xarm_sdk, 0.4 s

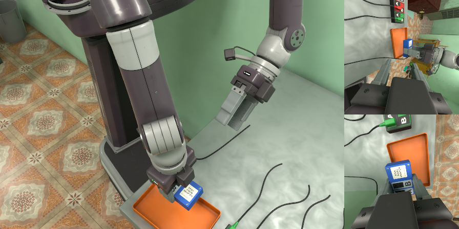R 490 -191 892, 3 15 -99, 23 -96 -14, 55. L 466 -29 985, 14 -74 -66, -6 -67 74, 56. Camera 741 -391 1519, -52 38 -76, 59 81 0
right.set_servo_cartesian([490.1, -190.6, 892.4, -171.7, -3.4, 12.7])
right.set_gripper_position(496)
left.set_servo_cartesian([466.5, -29.3, 985.0, 131.6, -8.0, 3.4])
left.set_gripper_position(504)

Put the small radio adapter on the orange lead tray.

right.set_servo_cartesian([503.9, -210.2, 867.6, -179.8, -0.9, 14.6])
right.set_gripper_position(405)
left.set_servo_cartesian([466.5, -29.4, 985.0, 131.6, -8.0, 3.4])
